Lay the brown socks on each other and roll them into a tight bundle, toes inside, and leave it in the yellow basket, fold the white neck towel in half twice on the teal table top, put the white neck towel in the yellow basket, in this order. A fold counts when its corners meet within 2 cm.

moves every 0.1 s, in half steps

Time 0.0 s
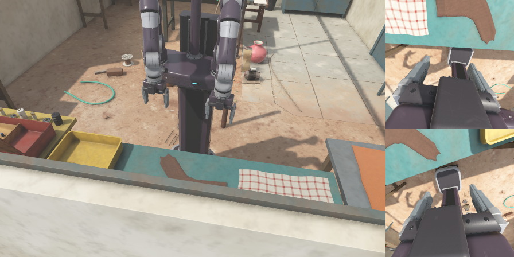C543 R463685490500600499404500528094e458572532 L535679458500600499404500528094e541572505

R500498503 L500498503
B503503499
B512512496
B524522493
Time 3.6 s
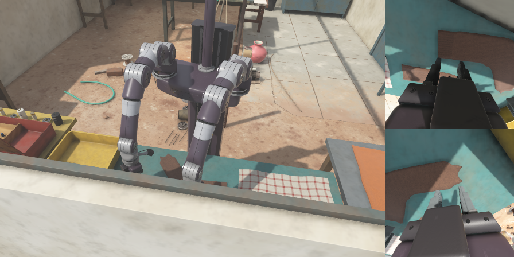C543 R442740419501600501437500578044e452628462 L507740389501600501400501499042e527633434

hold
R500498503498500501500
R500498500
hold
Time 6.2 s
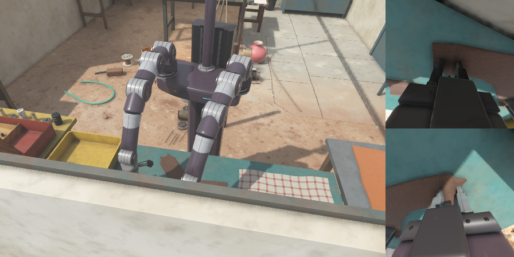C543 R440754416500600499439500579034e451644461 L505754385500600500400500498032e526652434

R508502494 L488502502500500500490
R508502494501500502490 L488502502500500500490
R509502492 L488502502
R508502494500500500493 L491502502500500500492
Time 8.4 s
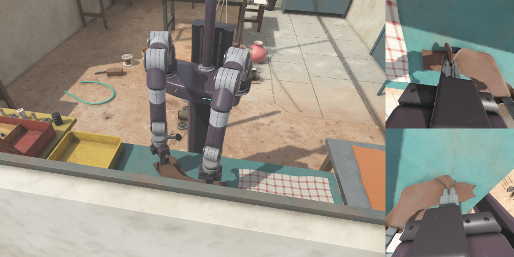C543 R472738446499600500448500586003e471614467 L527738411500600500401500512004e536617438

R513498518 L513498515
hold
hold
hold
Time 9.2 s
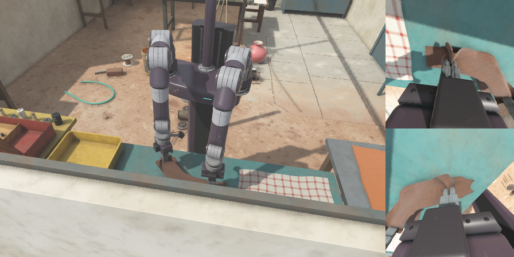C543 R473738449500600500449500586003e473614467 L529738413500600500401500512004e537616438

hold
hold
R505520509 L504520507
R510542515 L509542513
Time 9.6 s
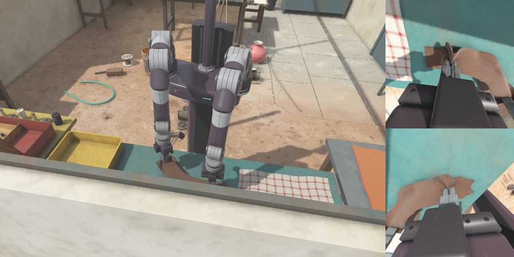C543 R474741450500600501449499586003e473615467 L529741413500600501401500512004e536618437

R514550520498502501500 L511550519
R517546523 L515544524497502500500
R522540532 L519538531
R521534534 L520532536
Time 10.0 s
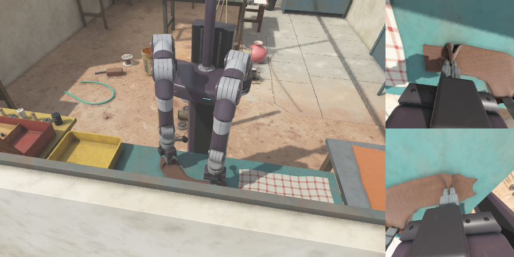C543 R478751454500600500450500586003e477624466 L533751418500600500401500513004e537625436

R514524525 L512524524
R503516513500500500513 L506516510500500500512
R495506510 L507506502
R492502515500500500527 L513502500500500500527
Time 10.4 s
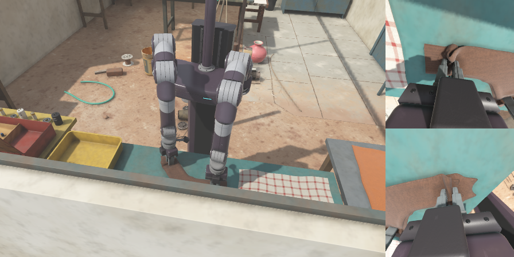C543 R479754457500600500450500586029e478628467 L535753420500600500401500513029e538628435

R491502518 L517502499
R491502518500500500517 L518502500500500500516
R490502519 L517500501
R490502516 L516500500502500499500
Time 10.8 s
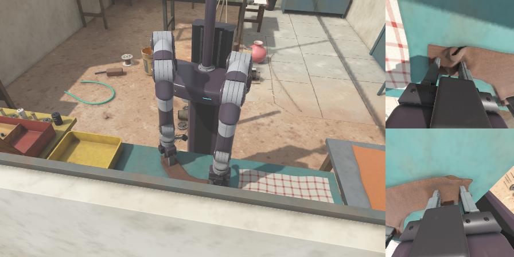C543 R477754460500600499450501586049e476628469 L538754420500600500401500513048e541628435

L510500499
hold
hold
R505490493501500502495 L501466502
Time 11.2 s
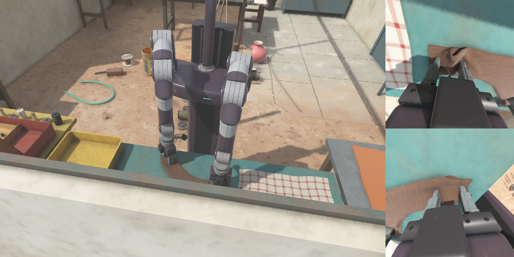C543 R477754461500600500450500586049e476628470 L539753420500600500401500513048e542628434

R511484482 L501436502500492500512
R511496482 L500434500500458500500
R506514492500500500493 L498450501500420500520
R503514495 L498460501499400498500
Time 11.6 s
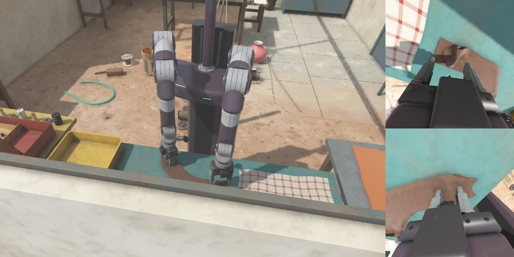C543 R479754457499600500450500586037e477628469 L539741420500600499404500474072e543617437

R502506496500500500490 L498462501500396497509
R502506496500500500490 L500462500502396499500
R502504496500500500490 L500462500500396500500
R503506495500500500490 L498460501500396500500
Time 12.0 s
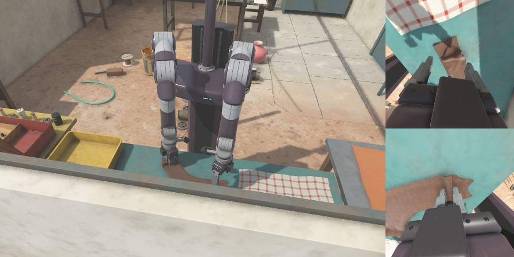C543 R479754456499600500450500586017e478628469 L539733420500600500449500414081e543610440

R503504497500500500492 L498460501500396500500
R503504497 L498462501499398498500
R502506499500500500494 L498462501499398498500
R500506497499500498494 L500462503500396500500
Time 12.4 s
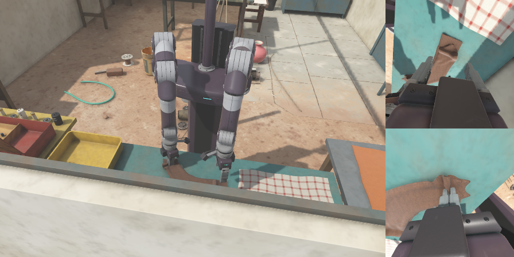C543 R480754455499600500450500586006e478628468 L539725420500600500523500403081e544603443

R502504499 L500464503500404500500
R502504499e505502472 L500478500500440500500e503486510
L500492500502480499500
R500506500500500500490
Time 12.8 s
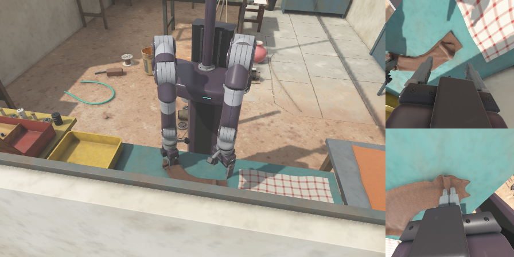C543 R480754455500600500450500586005e479628465 L539721419500600500557500418081e545599445

L500500503500500500500
hold
hold
R490464498 L500498513506464498500
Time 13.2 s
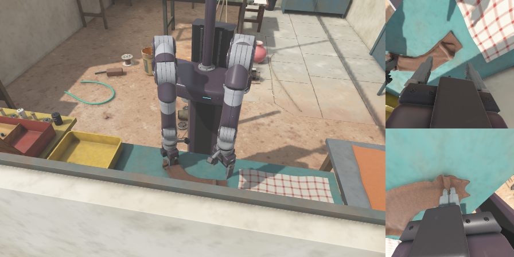C543 R480753455500600500450500586005e479628465 L539721420500600501559500420081e545599445

R480422496 L499498524510428497500
R475402495 L486496533514416501500
R469400495 L470494536516416507500
R464400491 L447492527516418515500
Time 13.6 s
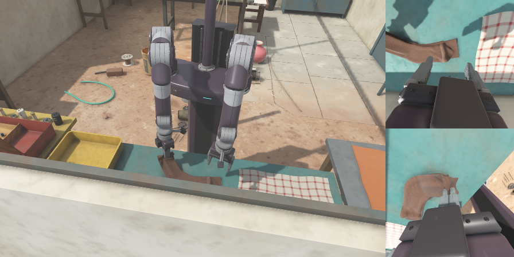C543 R474733453500600499450501586005e474610469 L535721426494599511595509470081e545599446

R458404491 L422490514514422522500
R451406489 L394488496509426529500
R446412486 L371488478503432534500
R440416485497502500500 L349490458495438541500
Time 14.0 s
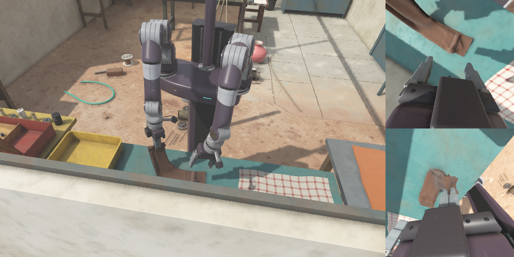C543 R464714449500600499450501587005e467595477 L512719424468595506593530522081e540601447

R433418481493504498500 L332490438489440546500
R428426477490506495500 L326490428485444547500
R425434474486508493500 L327488427482448547500
R421438472481510493500e473482521 L326482441484450553500e450580546
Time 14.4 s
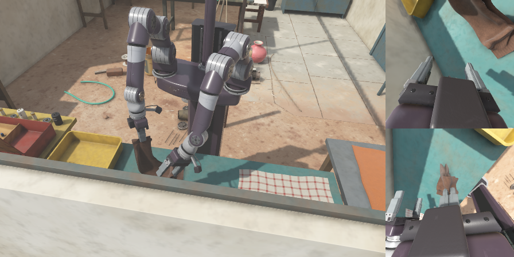C543 R449699444505599490455511588005e457585487 L475718409442579479562559551081e529612452

R419444472478510490500e452476530 L327472461488452557500e453586553
R414452470475510490500 L334456487495456565500
R412458467475512490500 L343442513503462571500
R411466466475512490500 L365436542515472574500
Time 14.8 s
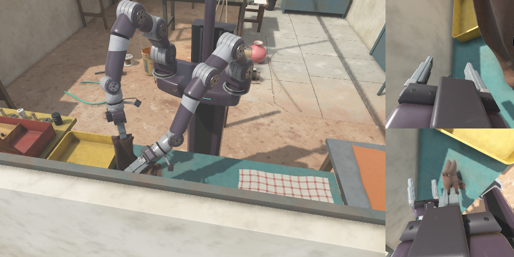C543 R430689437511595473463530588005e447582493 L440709407422546459511576564081e518628462

R408472466477512491500 L383434566528482573500
R405476465479510491500 L403434583542492574500
R406482467481510493500e467514499 L421434589550502571500e481536540
R406488467486508496500e470512499 L444434576530510556500e500538537
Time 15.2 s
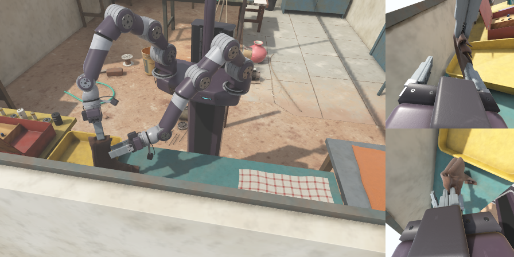C543 R409685430515590459472544585005e435586494 L420695424408514464475549584081e511635471

R413492472492504497500e471518493 L470440557504514539500e509534529
R445496481 L488462532494510521500e507522515
R481498493497500500500 L498484513
hold
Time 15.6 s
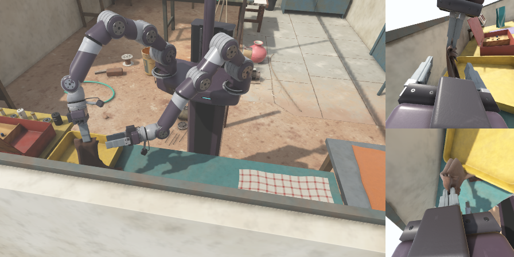C543 R399684426515588456473547584005e428591492 L417689429405502468473546584081e513639475

L504496505498502501500
L503498503
hold
hold
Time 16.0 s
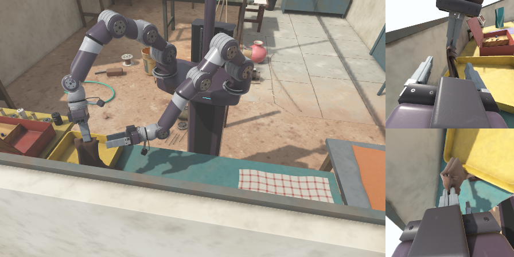C543 R399684426515588456473547584005e428591493 L417689429405502469473547584081e512639475

hold
R506498500 L506496500
hold
R506498500
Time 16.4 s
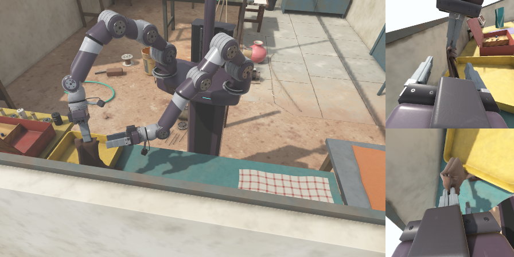C543 R399684426515588456473547584005e428591492 L417689429405502469473547584081e513639475

hold
hold
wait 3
R505496503 L500498500500500500490
R519496507 L482498494
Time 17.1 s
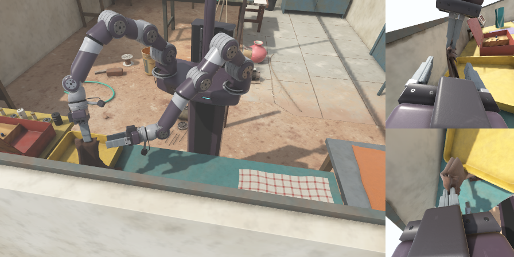C543 R400684426515588456473547584005e428591492 L417689429405502469473547584071e513639475

R533498511 L464498489500500500490
R540498513 L454500486
R540498513 L457500487
R526496509 L474498494
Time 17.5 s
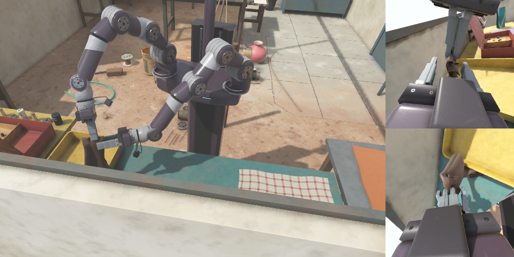C543 R407684429515588456473547584005e432587494 L407689426405502469473547584061e507644473

hold
hold
L504498502500500500460
L503498500500500500460
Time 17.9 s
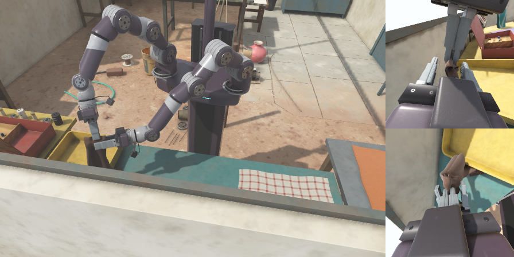C543 R408684429515588456473547584005e433587494 L406689426405502469474547584043e507644473

L503498500500500500460
L504498502500500500490
L504498502500500500495
L503498503500500500494
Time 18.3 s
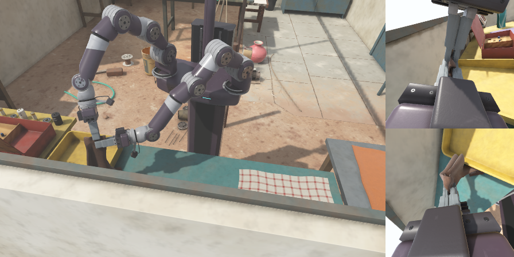C543 R408684429515589456473547584005e433587494 L406689426405502469473547584011e507644473

L503498503500500500495
L503498503500500500495
L503498500498500501495
hold
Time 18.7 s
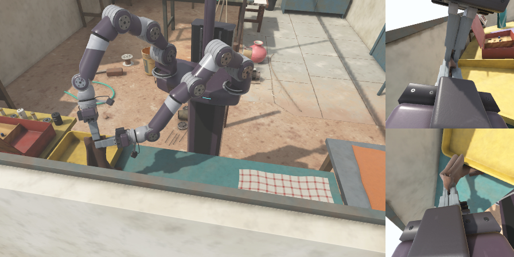C543 R408684429515589456473546584005e433587494 L406689426405502469473547584011e507644473

hold
L503498503
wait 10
R504496502500500500540
R503490503
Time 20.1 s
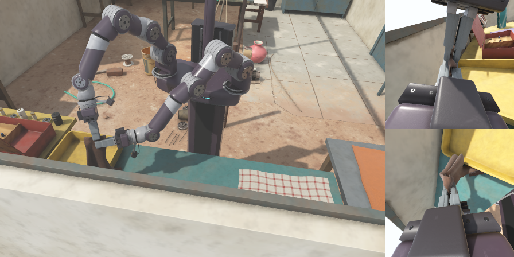C543 R408684429515589456473546584022e433587494 L406689426405502469473547584011e507644473

R499484511500500500540
R487474540503498500520
R473468570505494503522
R463480586507494505500
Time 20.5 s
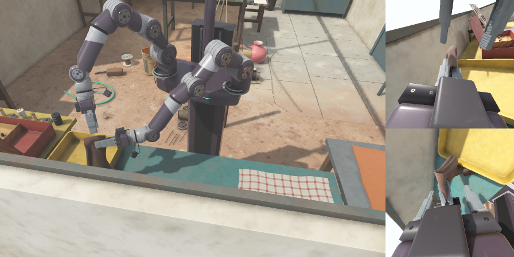C543 R403679439515590458470544585069e433583499 L406689426405501469473547584011e507644473

R460502589508494503512 L504488502493500498500
R458520586511494504500 L502450499457498484500
R461534583511492504512 L499410496416496469500
R461542581510492505500 L499388496397496462500
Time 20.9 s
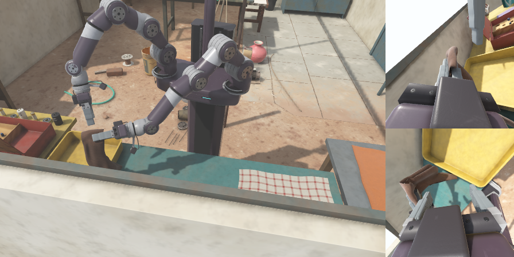C543 R394684457514593465465538586093e428583506 L406677425406503466482580557011e508637474

R464542575510494505500 L499384496393498460500
R478526548 L497384497393498457500e523444520
R494510518 L497382497393498457500
L500382497394498456500
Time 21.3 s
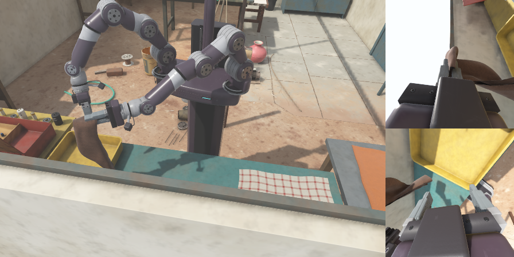C543 R389689465514594468463535586093e423585509 L405653424408505462512598483010e513624479

R504498502 L502384496396498455500
L502386496394498453500
L499386496395500450500
L497384497396500449500
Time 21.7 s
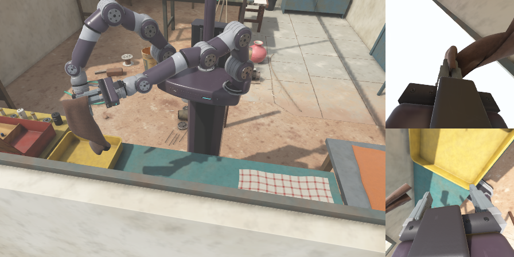C543 R390689465513594468463534586093e423585509 L405629423410506457541549423010e517615482

L499384498399500449500
L500386497398502448500
L502394496399502447500
L504432499399504447500
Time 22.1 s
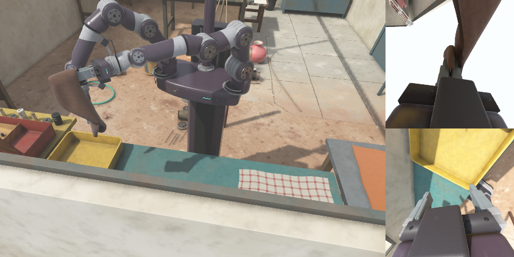C543 R390689465513594468463534586093e423585509 L404606422412508452543466416010e516607483

L504474502403508448500
L504494502405510450500
L504498502403510448500
L504498502403508448500
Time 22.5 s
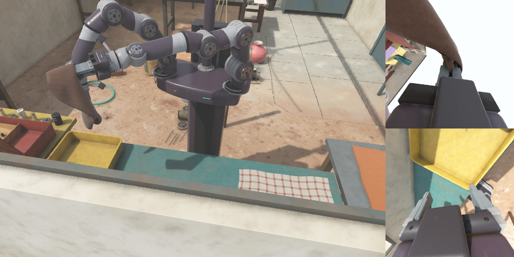C543 R389689465513594468463534586093e423585509 L404605422412508452512408462010e516604483

L503498503403508448500
L503498503403510448500
L504498502403510448500
L504498502403508448500
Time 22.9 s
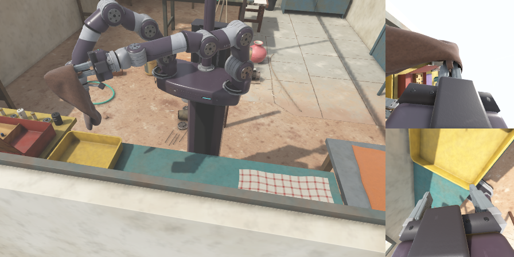C543 R390689465513594468463534586093e423585509 L404605422412508452474409533010e516604483

L504498502403508448500
L504498502403508448500
L504498502403510448500
L504498502403510448500
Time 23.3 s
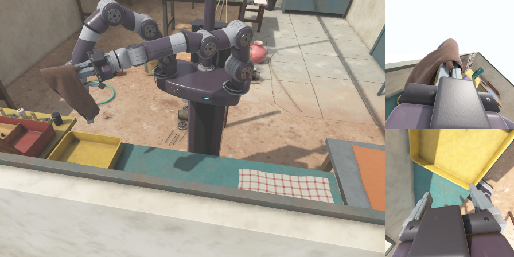C543 R390689465513594468463534586093e423585509 L404605422412508453453469582009e516604483

L504498502405508450500
L504498502403508448500
L504498502402508447500
L504498502403508448500
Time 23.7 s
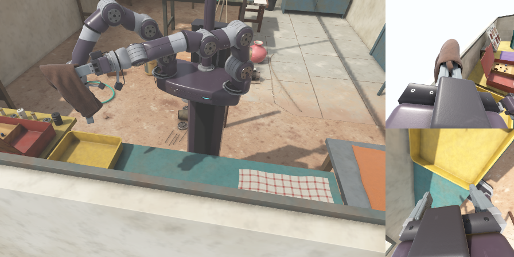C543 R390689465513594468463534586093e423585509 L404605422412508452461549578009e516604483

L504498502403508448500
L504498502403508448500
L504498502403508448500
L504498502403510448500
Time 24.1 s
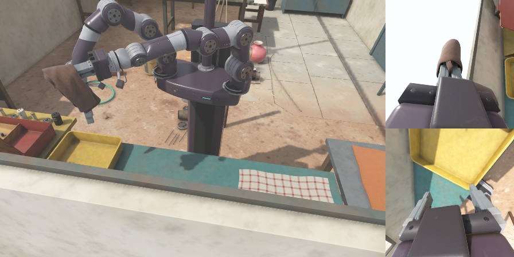C543 R390689465513594468463534586093e423585509 L404605422413508452495597525009e516602483

L505506503409510452500
L504542507428508462500e498508501
Re495500497 L502586514454506474500e497510503
L501608520465506480500
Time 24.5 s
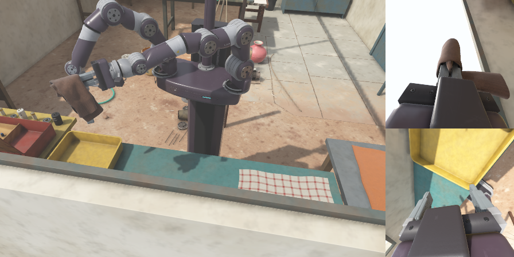C543 R390689465513594469463534586093e423585508 L404618424412508453521595477009e516603483

L500610521466506482500
L501606520466508482500
L503608519468508480500
Re503512503 L501606520466508482500
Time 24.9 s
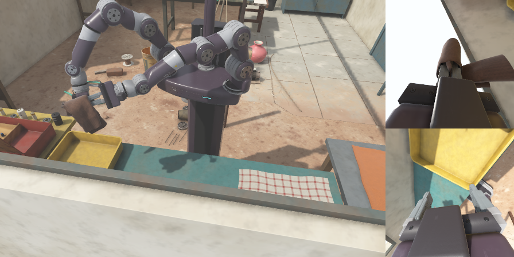C543 R390689465513594468463534586093e423585508 L403641428411510455532582453009e514611483

L501606520466506482500
L501608520464506483500
L501608520466508482500
L501610520466508482500
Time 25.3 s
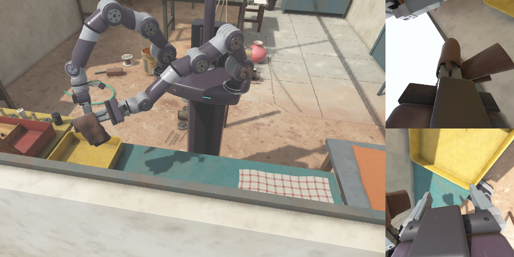C543 R389689465513594468463534586093e423585509 L403665432410511457540562433009e510622482

L501608520464508483500
L503606519464508483500
R505498496 L503606519464508483500
R510492468 L501608520464508483500
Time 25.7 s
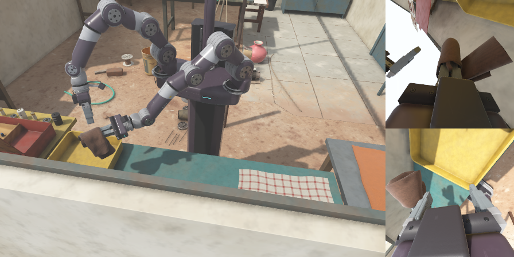C543 R390689464513594468463534586093e423585509 L402689436409512459542537417009e505637482

R516488436 L501600520467508483500
R521490419 L502562512481504490500
R521496419e503512476 L504520505493502498500e490512498
R522510424e504530455 L504498502e493496498
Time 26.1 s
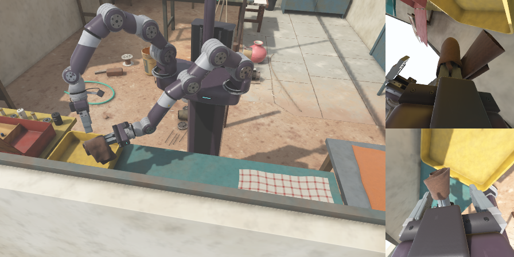C543 R393688447513594469463534586093e426588501 L402700437409513461541524412009e502647481

R523528428e499538453
R520548441e494546453
R518560453e491550458
R516570463e489556462
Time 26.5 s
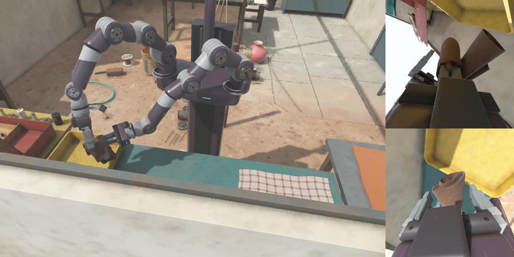C543 R397699435514594469463534587093e425597491 L402700437409513461541524412009e502646481

R514568473498500501460
R508546491498500501460
R503518503498500501460
R499502508498500501490
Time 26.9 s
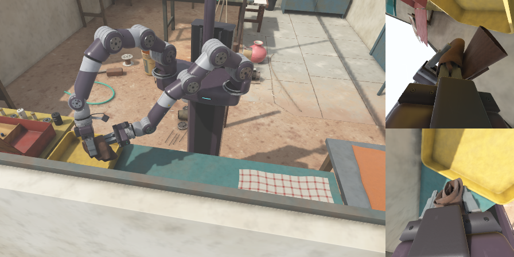C543 R398708433514594469463534586054e423604487 L402700437409513461541524412009e502646481

R502498506498500501490
R503498503500500500490
R503500500500500500490
R503500503500500500490
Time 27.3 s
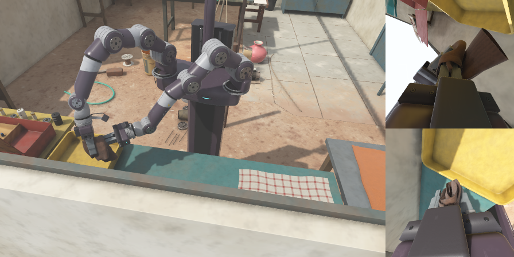C543 R398707432513594468463534586038e423604487 L402700438409513461541524412009e502646481

R504500505500500500490
R504500505500500500490
R505500506500498500490
R504500505500498500490
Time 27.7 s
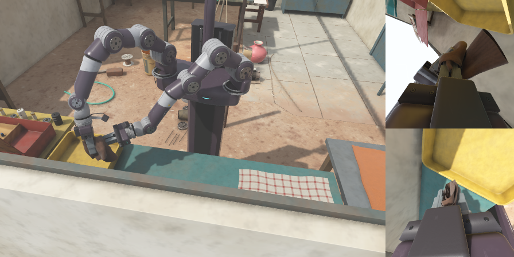C543 R397707432513594468463535586027e423604487 L402700438409513461541524412009e502646481

R507500505502500499490
R507500505502500499490
R507500505500498500490
R505500506500498500490
R505500506500498500490
hold
